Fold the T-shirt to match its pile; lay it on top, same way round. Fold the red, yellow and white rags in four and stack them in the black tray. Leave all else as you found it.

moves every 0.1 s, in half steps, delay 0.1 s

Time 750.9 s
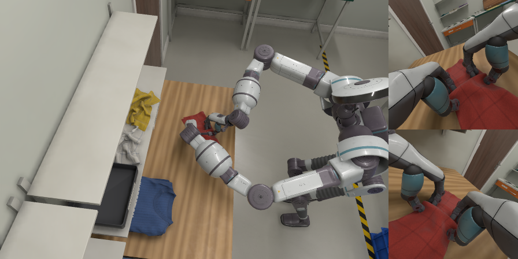C553 R552846505483598495442494581029t523536652i530584654m506587654e623773589 L527846495515598509520506402027t522463651i530417654m506414654e600807387

Ri500498500 Lt499504502i500499501
Rt500505499i500496500m500496500 Lt499501501i500501500
Rt500508498i500494499m500496499 Lt500496500i500505499m500501500
Rt500513497i500491498m500494499 Lt500491498i500508498m500504499
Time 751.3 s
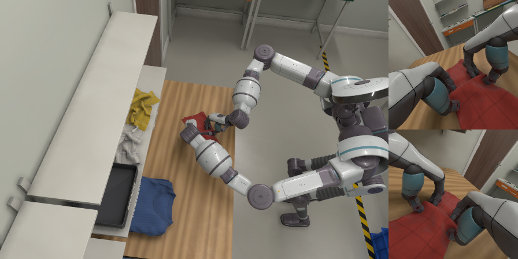C553 R552846505483598495442494581024t522538652i530581654m506584653e623773589 L527846495515598509520506402030t522465653i530416655m506414654e600807387

R500508500500500500500t501514496i500491498m500494499 Lt501487497i500510498m500505499
Rt501511496i500492498m500494499 Lt501485495i500510497m500506498
R500506500t500506499m500495500 Lt501490497i500507498
Rt500503500 Lt500493498i500505499m500504499
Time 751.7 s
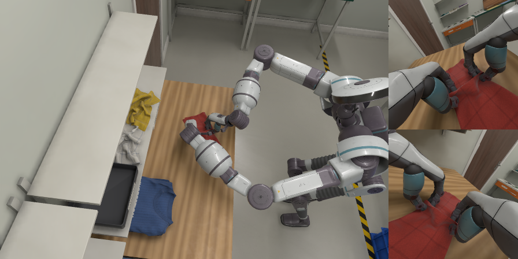C553 R552846505483598496442493581003t523551648i530572652m506578652e623773588 L527846495515598509520506402009t523452650i530426652m506420653e600807387

Ri500497500 Lt500494499i500505499m500503500
Rt500505499i500495499m500496500 Lt501491497i500507498m500504500
Lt501489496i500509497m500505499
Rt500508497i499493498m500495499 Lt501489496i499510497m500505499
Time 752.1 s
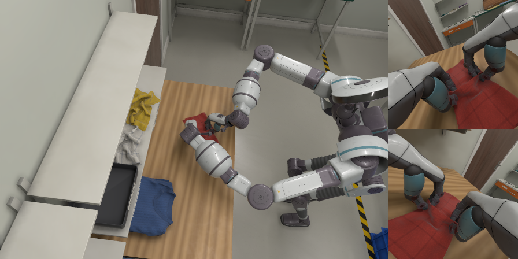C553 R552846505483598496442493581002t523551649i530572652m506576653e623773588 L527846495515598509520506402003t523449649i530428652m506423652e600807387

Rt501509497i499492498m500494499 Lt501489496i499510497
Rt501510497i499491498 Lm500503499
Rt501511496i500490497m500494499 Lt502488496i500511497m500504500
Rt501513495i500489496 Lm500504499
Rm500493498 Lt502487495i500512496
Rt501514495 Lt501486495i499513496m500504499
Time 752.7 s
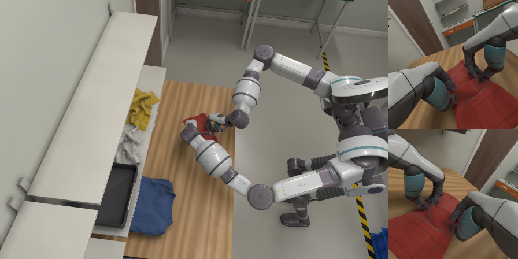C553 R552846505483598496442493581000t523552650i530571653m505573653e623773588 L527846495515598510520506402000t522449650i530429654m506428652e600807387

hold
Ri500489496
Ri500488496 Lt502484494i500514495m501504499
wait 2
Rm501493498
Rt501515494 Lt502483494
hold
Lm500504499
Li499515494m500505498
R500508500 L500504500
R502500500 L500496500i499516494
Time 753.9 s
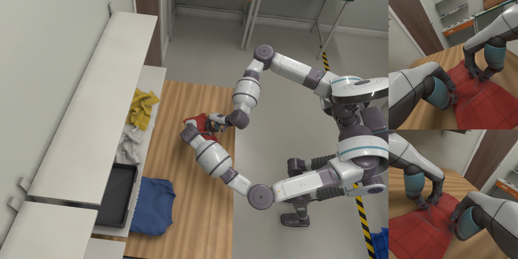C553 R552846505483598496442493581000t524551650i531571653m506572653e623773588 L527846495515598510520506402000t522448651i530428654m506429653e600807387

R502488500 L500486500t502483493
R500472500i499487495 L500472500
R502456500t500509497i499491497m500496499 L500458500502500500500
R502446500502500500500t499503500i499495499m500498500e502468502 L500448500e494474492
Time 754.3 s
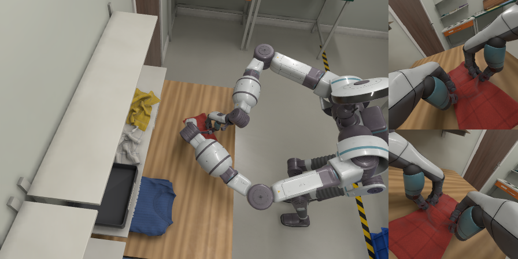C553 R552841505483598495442494581000t523551650i530571653m506571654e624771589 L527840494515598510520507402000t522448651i529428654m506430653e600805386

R500440500502498500500e502462500 L498442498502498500500e492468492
R497438497503496503500e500464498 L495438493502496500500
R493438496503494503500t499505498i500494498m500497498e503466503 L494438490504492501500
R491440496504490501500t499506498i500493498m500496498e505468505 L494438488504490501500
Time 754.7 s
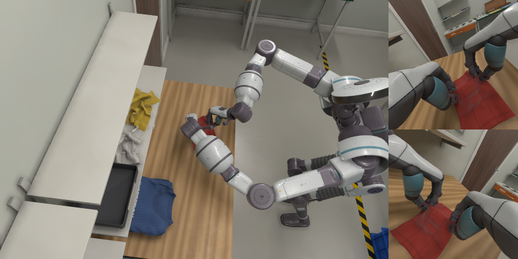C553 R551827505482598497440491579000t523550651i530571654m506571654e624763589 L526828493514598512523509403000t522448651i529428654m506430653e599798384

R490438498503490503500e507464506 L493438486504490501500
R490438498503488503500t499505498i499494498m500497499 L495438487504490501500
R488436497503488503500t499507498 L497434487506488501500
R488438499503486503500t500509497i499492497m500496498 L497438485506486501500
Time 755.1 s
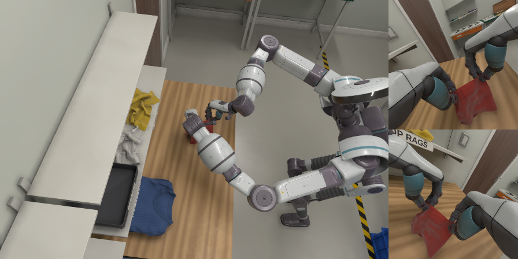C553 R549814505480598498433488573000t523550651i530571654m506571654e626756590 L525814491512598516531512406000t522448651i529428654m506430653e599794379

R488438499503484505500t500508498i500493498m500496499e514466511 L496438483506484501500
R488440499505482505500t500505498i500494498m500497499e514464509 L498438483506482501500e505476470
R490442498505482505500t500507498i500493498m501496499e514470511 L498442483505482503500e507476469
R492444498503484505500t499506498e516474512 L500444484505484503500t502483493e509478471
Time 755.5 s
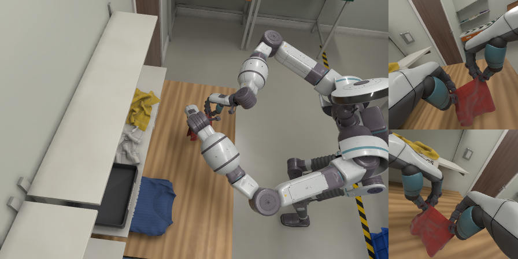C553 R546801504477597498425483564000t523550652i530571654m506571654e628749592 L524800487508597522543516411000t522448651i529428654m506430653e600789373

R496450499503484505500t500507498e517480514 L502452484505484503500e509484471
R496452499503482505500t500510497i500491497m500495498e517482516 L504454484507482504500e509484469
R496458499503480505500t500513495i500489496e517484514 L505458485507482504500
R496458499505480507500t500515494i499488495m500494497 L510458484505480503500
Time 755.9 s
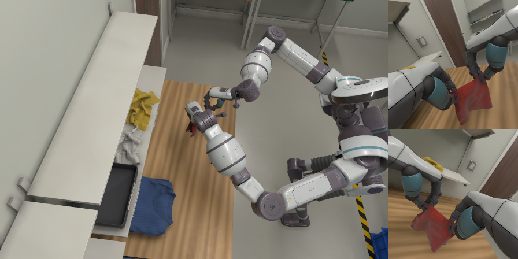C553 R545791504475597498418480554000t523550652i530571654m506570654e631746594 L525791485503597526552521417000t522448651i529428654m506430653e601786368

R498460498505480507500t501517493i499486494m500493496 L512460484505480503500
R500460498503480507500t501520492i499485494m501492496 L514458485505482503500
R498460500503482507500 L514460485505482505500
R498460500503482507500e520490519 L516460485505480505500
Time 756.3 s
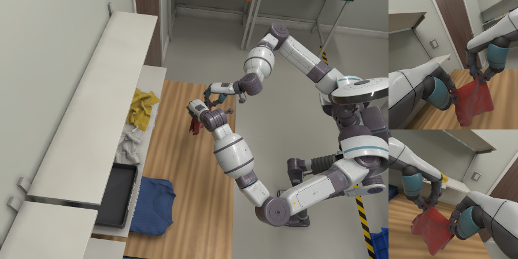C553 R544781503470595496412473540000t523551652i529571654m506570654e635743599 L527781481495595530564526428000t521448651i529428654m506430653e605782360

R498460498501480506500e524484520 L518460484505480505500
R500456498501480506500i500484494e523486517 L516456483505480505500
R500454498501480506500 L516454485505482505500
R501452496501480506500 L515452487505482505500
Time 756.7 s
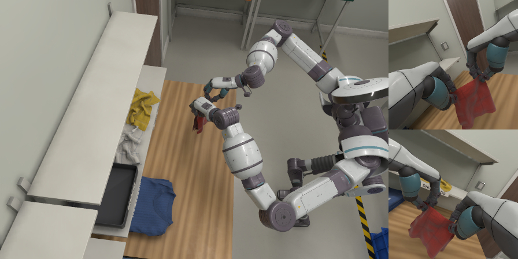C553 R544772502466594493409469526000t524551652i530571654m506570654e640740602 L531771478487594532573531439000t521448651i529428654m506430653e607779355

R499450496501480506500 L515450487503480503500
R499448496499480506500 L515448487503480505500e505468489
R501448496499480506500 L517446487503482505500
R501446496501480506500e518490512 L520446486503482505500
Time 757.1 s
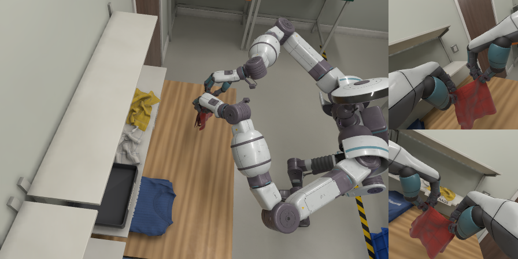C553 R543762501464593489407465514000t524551652i531571654m506570654e642739605 L533762475480592532579535450000t521448651i529428654m506430653e608774353

R499444496501480506500e518484510 L520444486503480507500
R499442494499482506500e515486507 L520444486501480506500
R499444494499482506500e513490507 L519442488501482504500
R499446494499482506500 L519446490501484504500
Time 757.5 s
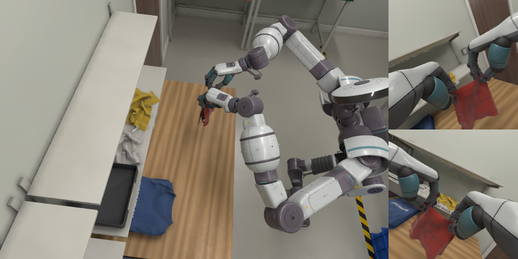C553 R543750499462591484408461500000t524551652i531571655m506570654e646736606 L537749472471591531584539462000t521448651i529428654m506430653e609768351

R499452494499484506500 L516454491501484504500
R499464496499488504500 L512464492501488504500
R500476498500492502500 L507476495502492502500
R500488498t500517494i499486495m500493498 L503488497
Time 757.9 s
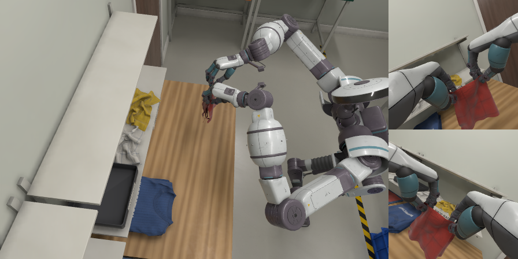C553 R543740498460590480410458490000t524551652i531571655m506570654e647735607 L540740471465589529586542472000t521448651i529428654m506430653e609762352

Rt499510497i499491497m500496499
Rt499506498i499493498m500497499
Rt499507497i499492497m500496498
hold
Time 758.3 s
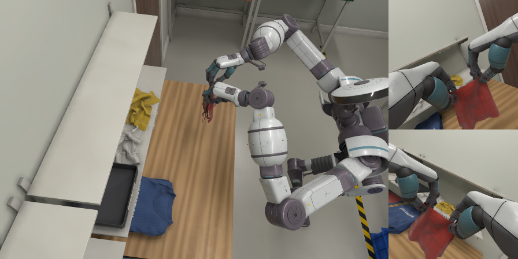C553 R543739498460589479410458490000t523550652i530570654m506570655e647735607 L540739470465589529586542472000t520448651i529428654m506430653e609762352

hold
Rt499508498
hold
hold
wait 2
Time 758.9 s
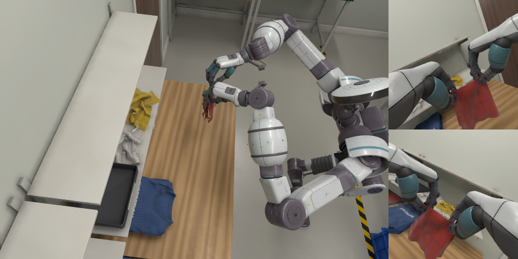C553 R543739498460589479410458490000t523550652i530570654m506570655e647735607 L540739470465589529586542472000t520447651i529428654m506430653e609762352

hold
hold
hold
hold
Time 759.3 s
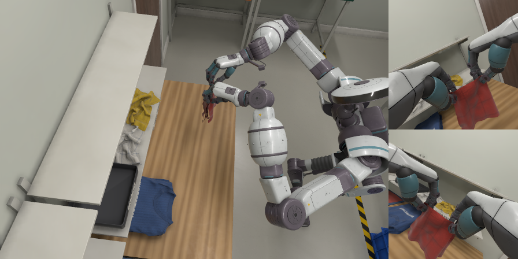C553 R543739498460589479410458490000t523550652i530570654m506570655e647735607 L540739470465589529586542472000t521447651i529428654m506430653e609762352

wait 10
B500501500
B501503500
B502506500
L498500498 B503509500
B504512500
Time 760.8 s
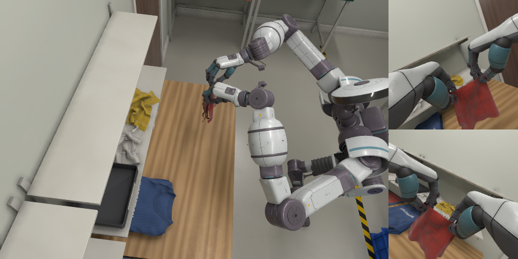C553 R543739497460589479410458490000t523550652i530570654m506570655e646735605 L540739469465589528586542472000t521447651i529428654m506430653e608762350

B505515500
B506518500
B507520500
B508522501
